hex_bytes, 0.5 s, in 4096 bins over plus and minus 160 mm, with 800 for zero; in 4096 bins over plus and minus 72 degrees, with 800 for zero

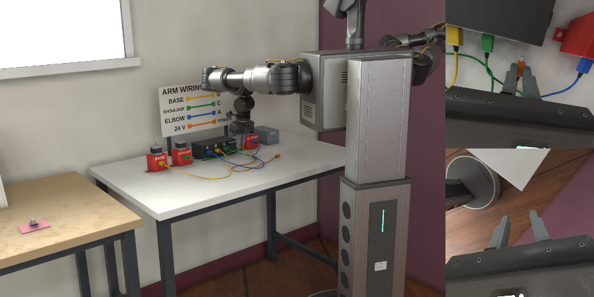R 681 424 2129, -14 99 2, 12 0 99, 36. L 57 584 2178, -12 98 17, 82 0 57, 12. Base. Camera 636, -1 26 96, 100 4 0

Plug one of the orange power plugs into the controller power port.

800800800800800800AC7878799820800800800FFF800800800
